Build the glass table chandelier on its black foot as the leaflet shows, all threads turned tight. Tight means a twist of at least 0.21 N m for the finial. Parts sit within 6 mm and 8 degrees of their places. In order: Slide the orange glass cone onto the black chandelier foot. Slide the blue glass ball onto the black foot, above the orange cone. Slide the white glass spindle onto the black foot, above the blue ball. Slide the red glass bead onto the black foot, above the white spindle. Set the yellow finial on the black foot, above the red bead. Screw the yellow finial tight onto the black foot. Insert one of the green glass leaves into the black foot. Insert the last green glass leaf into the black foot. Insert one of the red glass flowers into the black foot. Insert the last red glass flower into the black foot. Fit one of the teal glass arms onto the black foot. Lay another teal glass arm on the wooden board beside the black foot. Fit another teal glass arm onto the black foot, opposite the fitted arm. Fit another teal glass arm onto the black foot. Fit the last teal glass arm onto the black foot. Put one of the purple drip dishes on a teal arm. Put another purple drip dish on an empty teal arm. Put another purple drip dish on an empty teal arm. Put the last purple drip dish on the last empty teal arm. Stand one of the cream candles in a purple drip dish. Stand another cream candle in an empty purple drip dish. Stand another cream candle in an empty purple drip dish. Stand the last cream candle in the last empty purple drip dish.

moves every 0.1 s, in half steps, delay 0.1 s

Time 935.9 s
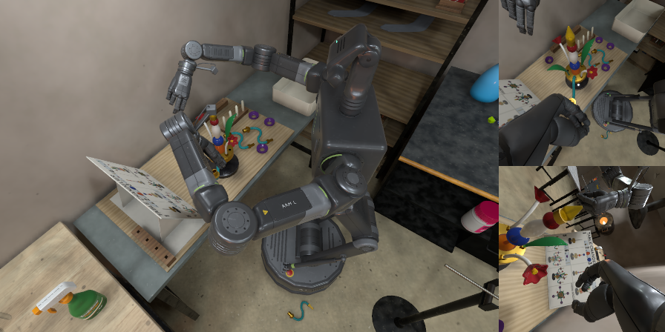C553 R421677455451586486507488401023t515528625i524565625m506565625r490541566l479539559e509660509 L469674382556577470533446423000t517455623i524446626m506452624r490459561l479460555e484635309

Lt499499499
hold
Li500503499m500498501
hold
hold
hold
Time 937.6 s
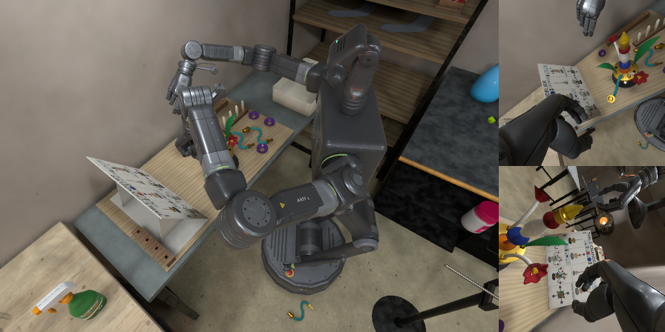C553 R421677455451586486507488401023t515528625i524565625m506565625r490541566l479539559e509660509 L459657377529592475580462453029t515475624i524431625m507432625r490459566l478461559e492620306

hold
hold
L502498500
hold
hold
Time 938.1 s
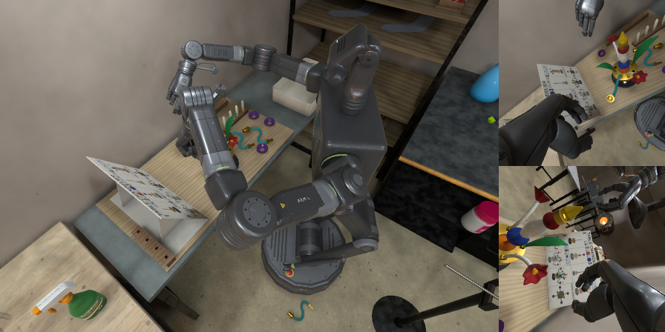C553 R421677455451586486507488401023t515528625i524565625m506565625r490541566l479539559e509660509 L459657377529592475580462453029t515475624i524431625m507432625r490460566l478461559e492620306

hold
hold
L504500498
hold
hold
L502498498
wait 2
R537478516476506499500
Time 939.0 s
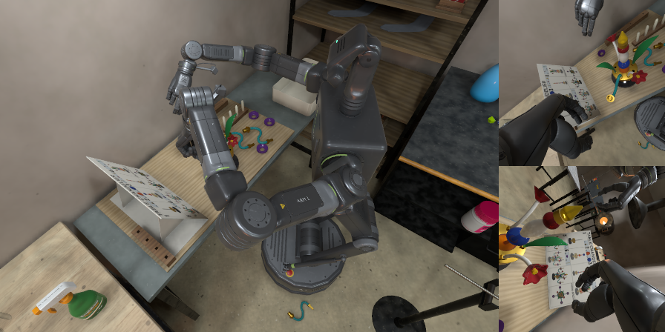C553 R421677455451586486507488401023t515528625i524565625m506565625r490541566l479539559e509660509 L459658377529592475580462453029t515475624i524431625m507432625r490460566l478461559e492620306

R572458532450512497500
R592448545438514497500
R594450543436514499500
R592450541436514501500e617542562
R584454534440514501500
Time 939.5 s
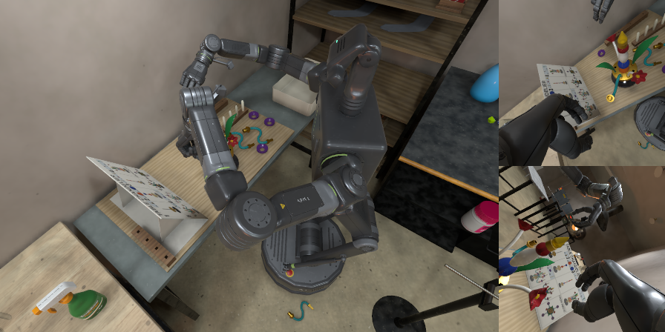C553 R439666462449574456497447415023t515528625i524565625m506565625r490541566l479539559e533671527 L459657378529592475580462453029t515475624i524431625m507432625r490460566l478461559e492620306

R553468519462508500500
hold
R502496496496500500500
hold
R502498498500500500500
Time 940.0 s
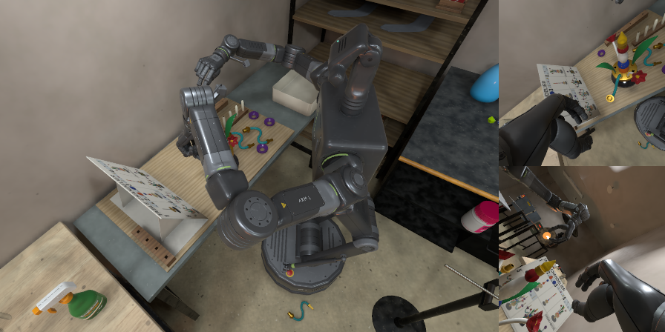C553 R448661465446562443493429430023t515528625i524565625m506565625r490541566l479539559e542673530 L459658377529592475580462453029t515475624i524431625m507432625r490460566l478461559e492620306

B496499501
B484496505
B469493509
B457490513
B451489514
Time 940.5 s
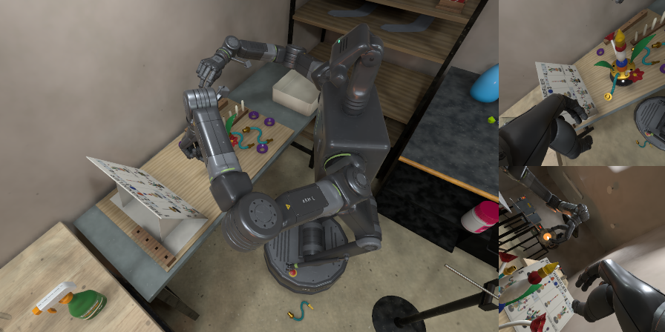C553 R454662464448562442494429430023t515528625i524565625m506565625r490541566l479539559e552673531 L467658376530592476580462455029t515475624i524431625m507432625r490460566l478461559e507620305

B451489514
B460491511
B476494508
B490499504
B492507506
